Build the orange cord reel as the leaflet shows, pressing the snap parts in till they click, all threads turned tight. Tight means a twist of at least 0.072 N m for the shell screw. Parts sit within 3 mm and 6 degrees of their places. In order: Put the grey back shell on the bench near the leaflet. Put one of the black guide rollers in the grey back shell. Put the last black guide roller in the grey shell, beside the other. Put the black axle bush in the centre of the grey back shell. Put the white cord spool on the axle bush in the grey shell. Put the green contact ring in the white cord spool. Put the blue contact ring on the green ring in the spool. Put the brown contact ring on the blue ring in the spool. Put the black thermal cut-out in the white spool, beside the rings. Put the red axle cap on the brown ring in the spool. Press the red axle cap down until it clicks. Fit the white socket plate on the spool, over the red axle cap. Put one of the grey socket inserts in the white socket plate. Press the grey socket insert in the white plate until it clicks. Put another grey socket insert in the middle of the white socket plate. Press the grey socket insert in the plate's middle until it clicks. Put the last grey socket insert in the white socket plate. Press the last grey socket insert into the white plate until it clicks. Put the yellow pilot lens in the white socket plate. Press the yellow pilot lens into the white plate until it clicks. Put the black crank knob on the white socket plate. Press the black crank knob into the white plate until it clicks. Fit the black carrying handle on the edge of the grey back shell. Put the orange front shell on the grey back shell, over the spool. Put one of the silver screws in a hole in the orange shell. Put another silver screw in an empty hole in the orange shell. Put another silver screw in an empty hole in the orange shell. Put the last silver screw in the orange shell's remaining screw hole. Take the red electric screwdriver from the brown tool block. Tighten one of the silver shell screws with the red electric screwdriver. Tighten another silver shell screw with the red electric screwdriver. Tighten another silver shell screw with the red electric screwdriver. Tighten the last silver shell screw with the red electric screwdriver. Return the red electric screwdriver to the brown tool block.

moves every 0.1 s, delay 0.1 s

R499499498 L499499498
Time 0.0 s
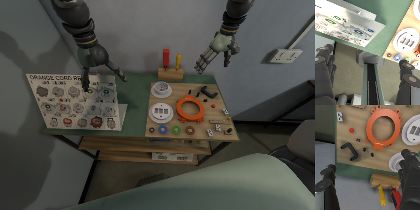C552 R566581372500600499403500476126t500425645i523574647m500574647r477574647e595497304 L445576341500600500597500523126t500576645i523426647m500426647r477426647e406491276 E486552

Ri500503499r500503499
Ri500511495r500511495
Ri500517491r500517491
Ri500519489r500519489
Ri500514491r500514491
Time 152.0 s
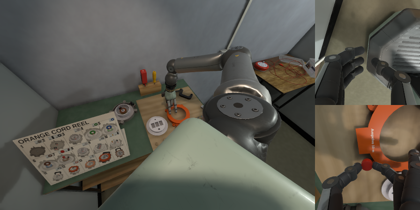C552 R516667384500600499536499407019t500480645i523585643m500516646r477580644e575560353 L436775191500600500571500571013t500517645i523485647m500485647r477485647e416629186 E454552

R450497492
R450497492e460506512
R450497493e456505511
R449497493
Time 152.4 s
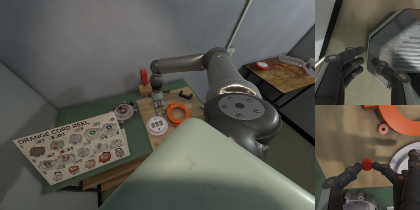C552 R494667381500600499536499407019t500480645i523585643m500516646r477580644e559564359 L436775191500600500571500571013t500517645i523485647m500485647r477485647e416629186 E454552

R450497493
R450497493
R450497493
R450497493
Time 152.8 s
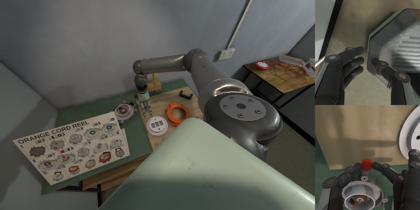C552 R472666379501600499536499407019t500480645i523585643m500516646r477580644e540566361 L436775191500600500571500571013t500517645i523485647m500485647r477485647e417629186 E454552

R450497493501500500500
R452497493t500506498i500501499m500493498r500499500
R453498493t500504499i500502498m500496499r500501499
R457499494i500504497r500504498
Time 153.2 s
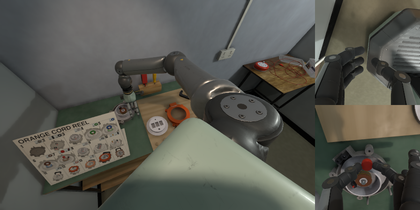C552 R450665376501600500536499407019t500480645i523585642m500517646r477579645e519568359 L436775191500600500571500571013t500517645i523485647m500485647r477485647e417629186 E454552

R464500495i500502498r500506497
R473503496r500506497
R483507497
R492507498i500501500m500494498r500503498
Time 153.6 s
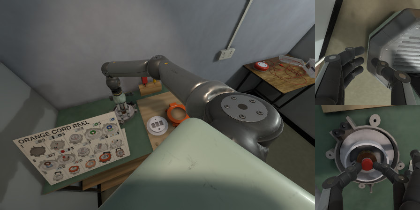C552 R435666375501600500536499407020t500480645i523587640m500517646r477585642e501569353 L436775191500600500571500571013t500517645i523485647m500485647r477485647e417629186 E454552

R498503499
hold
hold
hold
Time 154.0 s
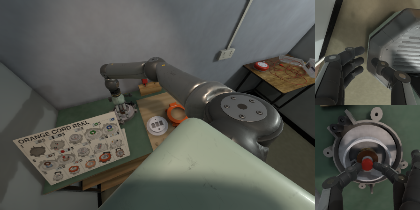C552 R434668374501600500536500407020t500480645i523588640m500517646r477587640e498570352 L436775191500600500571500571013t500517645i523485647m500485647r477485647e417629186 E454552

Ri500501499r500501499
hold
R502499499
hold
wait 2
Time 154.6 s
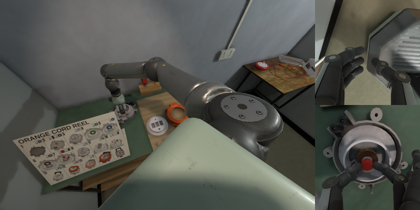C552 R434668374501600500536500407020t500480645i523589639m500517646r477588639e499570352 L436775191500600500571500571013t500517645i523485647m500485647r477485647e417629186 E454552

R501500499500499499500
R500500499500499498500
R500500499
R501501499
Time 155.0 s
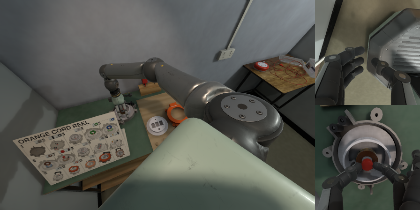C552 R434668374502600500537499407020t500480645i523589639m500517646r477588639e497570351 L436775191500600500571500571013t500517645i523485647m500485647r477485647e417629186 E454552

R502503499
R501504500
R501503500
R501501499
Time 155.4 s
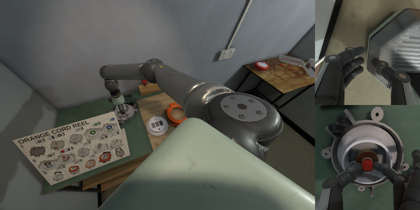C552 R434670374503600500537499407020t500480645i523589639m500517646r477588639e496571350 L436775191500600500571500571013t500517645i523485647m500485647r477485647e417629186 E454552

hold
hold
Rt500502500m500497499
Rt500501500m500499500
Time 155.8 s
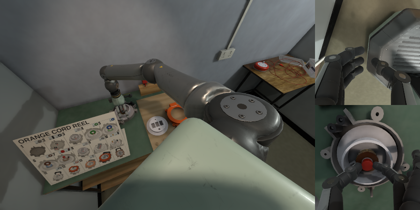C552 R434670374503600500537499407020t500480645i523589639m500517646r477588639e496571350 L436775191500600500571500571013t500517645i523485647m500485647r477485647e417629186 E454552

Rt500499500m500501500
Rm500501500
Rt500499500m500501500
Rt500498500m500501500
Rt500496500m500504500
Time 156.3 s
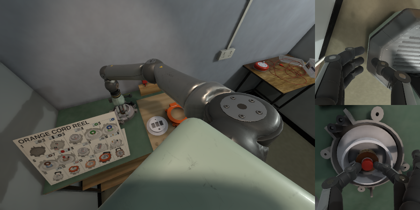C552 R434670374503600500537499407023t500479645i523589639m500519647r477588639e496571350 L436775191500600500571500571013t500517645i523485647m500485647r477485647e417629186 E454552

hold
Ri500506496m500504500r500506496
Ri500509493r500509494
Ri500511492r500509494
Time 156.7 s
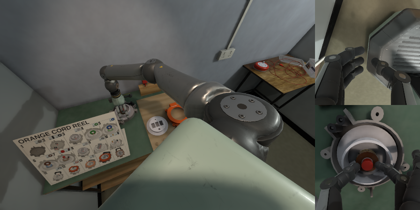C552 R434670374503600500537499407029t500475645i523590639m500523647r477589639e496571350 L436775191500600500571500571013t500517645i523485647m500485647r477485647e417629186 E454552

Ri500508494r500508495
Ri500506496r500506495
Rr500505496
R501496499501500500500i500501499
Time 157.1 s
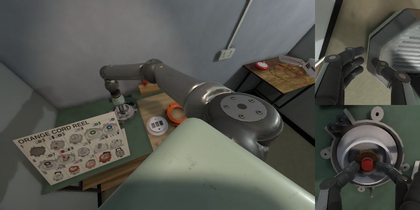C552 R434670374503600500537499407031t500475645i523601630m500524647r477600632e496571350 L436775191500600500571500571013t500517645i523485647m500485647r477485647e417629186 E454552

R501491499503500501500i500501499
R501488502505500503500
R500491508505500503500
R498495511505500503500
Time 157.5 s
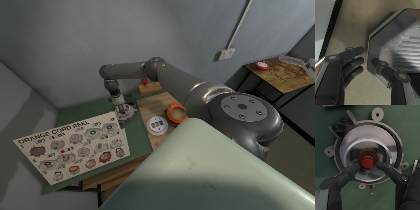C552 R434667375501600504537504407031t500475645i523601631m500524647r477603629e500570353 L436775191500600500571500571013t500517645i523485647m500485647r477485647e417629186 E454552

R497499510505500503500
R498502507504500502500i500502498
R500506502
R501507500
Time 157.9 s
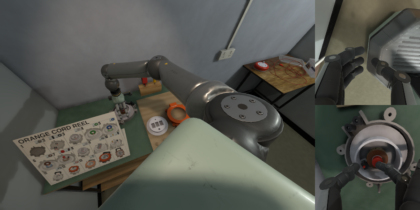C552 R432667379497599511536511408031t500475645i523601631m500524647r477603629e501569353 L436775191500600500571500571013t500517645i523485647m500485647r477485647e417629186 E454552

R501510500
R501511500
R501512501
R501512502m500503503
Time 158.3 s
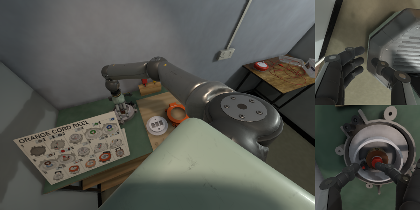C552 R432668380497599511537511408030t500475645i523601631m500522644r477603629e500570354 L436775192500600501571500571013t500517645i523485647m500485647r477485647e417629187 E454552

R501512502m500503504
R501507502m500504505
R501499502m500504506
R501492502m500505506
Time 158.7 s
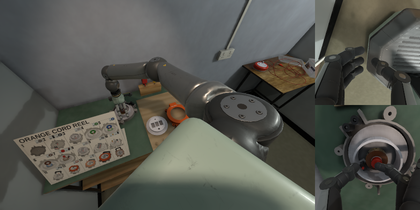C552 R432668380497599510537511408029t500475645i523601631m500522644r477603629e499570354 L435775192500600501571500571013t500517645i523485647m500485647r477485647e416629187 E454552

R501488500
R501487498m500501501
Rm500498498
R502497499m500497497
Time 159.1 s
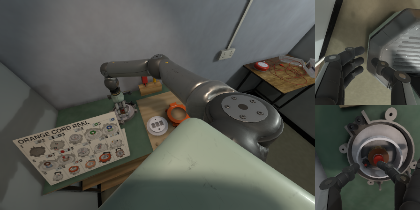C552 R432664379497599511537511408034t500475645i523601631m500527650r477603629e502568354 L436775191500600500571500571013t500517645i523485647m500485647r477485647e417629185 E454552

hold
hold
hold
R506493496t500499500m500501500
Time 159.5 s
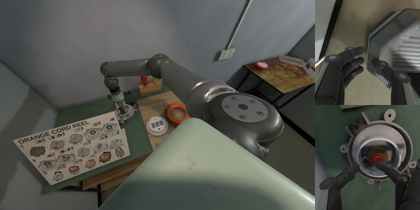C552 R432664379497599511537512408031t500475645i523601631m500524647r477603629e502568354 L436775191500600500571500571013t500517645i523485647m500485647r477485647e417629186 E454552

R514487492499500500500t500495500m500505500e514492508
R523489488t500492500m500508500e524492511
R531496484498500500500t500489500m500511500
R538501481497500499500t500488500m500512500e535497510
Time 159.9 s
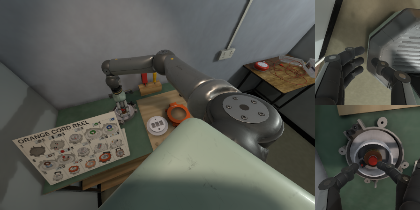C552 R438660377497599511536511408038t500471645i523601631m500527647r477603629e509565357 L436775191500600500571500571013t500517645i523485647m500485647r477485647e416629185 E454552

R543504479497500499500t500487500m500512500e536494509
R545505477497500499500t500487500m500512500e538497507
R544505477497500499500t500487500m500512500e538500505
R545506477497500499500t500487500m500512500
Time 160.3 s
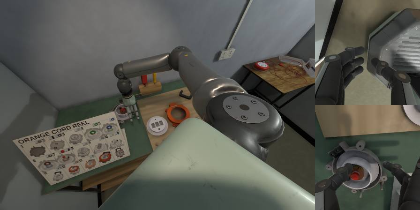C552 R455662368498600507537508407064t500458645i523601631m500541647r477603629e526564361 L436775191500600500571500571013t500517645i523485647m500485647r477485647e417629186 E454552

R544506477497500499500t500487500m500512500
R545506477497500499500t500487500m500512500
R544505478497500499500t500487499m500512499
R543505478497500499500t500487499m500512499
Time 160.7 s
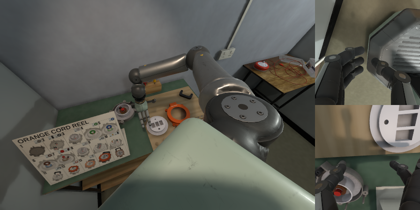C552 R475664358499600503537504407093t500444646i523601631m500555647r477603629e544564362 L436774191500600500571500571013t500517645i523485647m500485647r477485647e416628185 E454552

R540505479497500499500t500487499m500511499
R535507482t500491500
R528508486498500499500m500504500
R519509490
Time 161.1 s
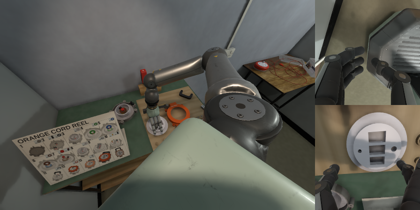C552 R492666349500600500537500407120t500430645i523601631m500568646r477603629e559564359 L436774191500600500571500571013t500517645i523485647m500485647r477485647e415629185 E454552

R511509494
R505506496
hold
hold
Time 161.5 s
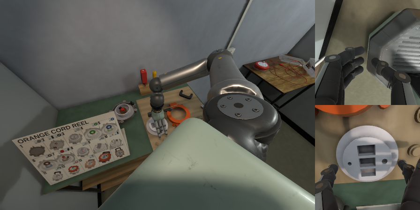C552 R498670346500600498536498407123t500429645i523601631m500570646r477603629e563565358 L436774191500600500571500571013t500517645i523485647m500485647r477485647e416629185 E454552

hold
R500504499499501499500
R500509499
R500510499500501500500
R500508499
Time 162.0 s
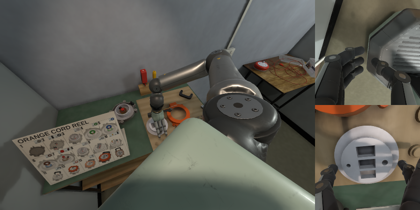C552 R498672346501600497536497407123t500428645i523601631m500570646r477603629e562566358 L436774191500600500571500571013t500517645i523485647m500485647r477485647e416629186 E454552

R500505499
R501501499
Re498496501
hold
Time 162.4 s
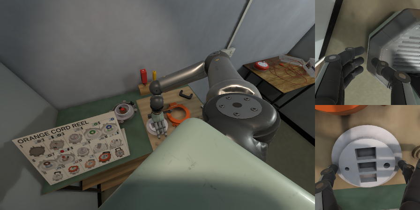C552 R498675346501600497535497406123t500428645i523601631m500570646r477603629e561567358 L436774191500600500571500571013t500517645i523485647m500485647r477485647e416629186 E454552

hold
R500500499t500502500m500498500
R499499499t500506500m500494500
Rt500509500m500491500
